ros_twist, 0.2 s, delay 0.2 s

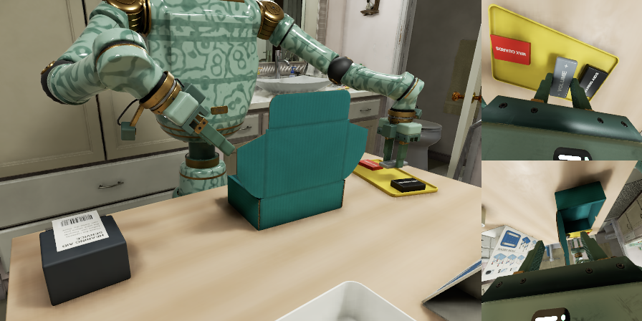R 537 -205 210, 5 71 -70, -100 6 -1, 70. L 515 381 61, 0 0 -100, 99 -17 0, 35. Base. Camera 1047 -460 372, -81 49 -33, 51 86 0

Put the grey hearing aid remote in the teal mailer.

right_twist: {linear: {x: 0.000, y: 0.000, z: 0.000}, angular: {x: 0.00, y: 0.00, z: 0.00}}
right_gripper: {position: 0.070}
left_twist: {linear: {x: -0.001, y: -0.001, z: 0.010}, angular: {x: 0.00, y: 0.00, z: 0.00}}
left_gripper: {position: 0.033}
cmd_vel: {linear: {x: 0.000, y: 0.000}, angular: {z: 0.00}}
